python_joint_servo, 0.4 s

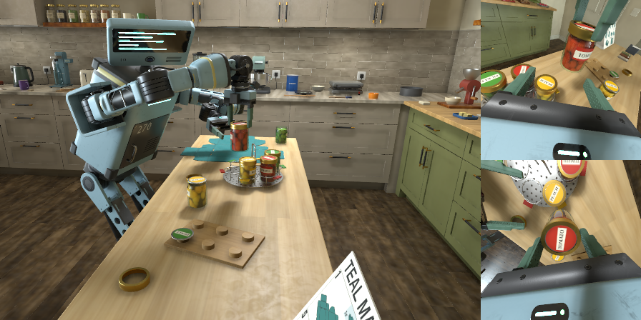R joints 135 16 -91 70 105 -100 -25, 570 -85 275, 1 0 -100, 99 -16 1, 71. L joints 104 35 -89 132 7 -65 -100, 505 -1 205, 80 -54 -27, -56 -83 0, 94. Torso joints 406. Base. Camera 1028 -1243 553, -35 88 -32, 93 37 1
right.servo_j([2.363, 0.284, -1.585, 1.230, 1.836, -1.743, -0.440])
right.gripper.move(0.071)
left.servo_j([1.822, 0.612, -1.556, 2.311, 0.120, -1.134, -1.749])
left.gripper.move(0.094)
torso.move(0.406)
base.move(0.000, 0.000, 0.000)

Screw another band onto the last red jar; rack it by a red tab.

right.servo_j([2.352, 0.256, -1.540, 1.291, 1.830, -1.753, -0.794])
right.gripper.move(0.058)
left.servo_j([1.834, 0.452, -1.553, 2.096, 0.138, -1.061, -1.764])
